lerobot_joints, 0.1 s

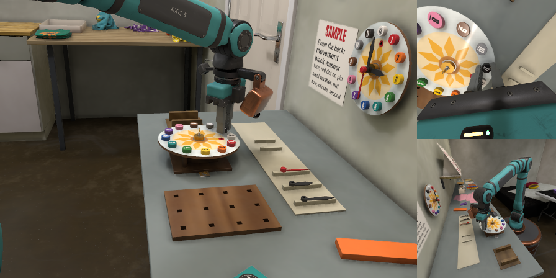R joints -26 3 106 1 70 78, 608 277 65, 0 2 -100, 78 62 2, 19. Base. Camera 288 -531 414, 30 86 -41, 95 -31 5
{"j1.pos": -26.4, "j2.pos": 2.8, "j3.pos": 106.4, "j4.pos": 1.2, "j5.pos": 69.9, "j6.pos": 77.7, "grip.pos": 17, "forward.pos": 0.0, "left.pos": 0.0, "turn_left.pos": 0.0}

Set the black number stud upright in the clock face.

{"j1.pos": -26.3, "j2.pos": 3.0, "j3.pos": 107.3, "j4.pos": 1.0, "j5.pos": 69.6, "j6.pos": 77.6, "grip.pos": 10, "forward.pos": -0.1, "left.pos": 0.0, "turn_left.pos": 0.0}
